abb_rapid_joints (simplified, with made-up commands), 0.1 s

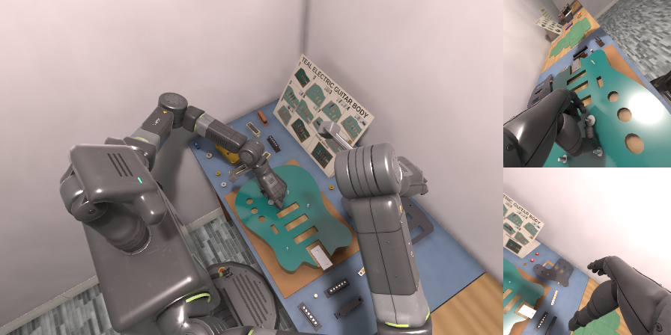R joints 106 39 -57 102 77 -111 55, 446 -182 1339, 0 0 -100, 100 0 0, 96, tips 15 -12 123, 21 106 124, 4 106 125, -13 107 122, -28 104 102. L joints 62 52 -89 110 82 -42 -27, 369 119 883, 0 1 -100, -19 98 1, 15, tips 17 -26 107, 17 -69 107, 7 -43 74, -10 -40 66, -22 -39 60. Torso joints 379. Base. Camera 126 -319 1890, 21 50 -84, 86 -51 -9
T_ROB_R: MoveAbsJ [105.8,39.4,-56.9,101.6,76.9,-111.4,55.1], v10, fine, tool0;
T_ROB_R: g_MoveTo 96.0;
T_ROB_R: Set_thumb [14.9,-12.0,123.1];
T_ROB_R: Set_index [21.1,105.6,124.2];
T_ROB_R: Set_middle [3.9,106.3,125.3];
T_ROB_R: Set_ring [-12.5,106.7,121.6];
T_ROB_R: Set_little [-28.2,104.4,102.2];
T_ROB_L: MoveAbsJ [62.0,51.9,-88.8,109.7,82.2,-42.3,-27.4], v10, fine, tool0;
T_ROB_L: g_MoveTo 15.3;
T_ROB_L: Set_thumb [17.2,-25.6,106.6];
T_ROB_L: Set_index [17.1,-68.5,107.4];
T_ROB_L: Set_middle [6.5,-43.3,74.2];
T_ROB_L: Set_ring [-9.8,-40.2,65.9];
T_ROB_L: Set_little [-21.5,-39.4,59.6];
Set_torso [379.1];
Set_base [0.0,0.0,0.0];

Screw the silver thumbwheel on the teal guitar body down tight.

T_ROB_R: MoveAbsJ [105.9,39.3,-56.9,101.5,76.9,-111.4,55.0], v10, fine, tool0;
T_ROB_L: MoveAbsJ [49.3,53.1,-76.7,117.0,56.1,-46.4,6.1], v600, fine, tool0;
T_ROB_L: g_MoveTo 15.8;
T_ROB_L: Set_thumb [17.0,-25.2,106.6];
T_ROB_L: Set_index [16.9,-68.5,107.4];
T_ROB_L: Set_middle [6.5,-43.4,74.3];
T_ROB_L: Set_ring [-9.8,-40.1,65.8];
T_ROB_L: Set_little [-21.3,-39.4,59.7];
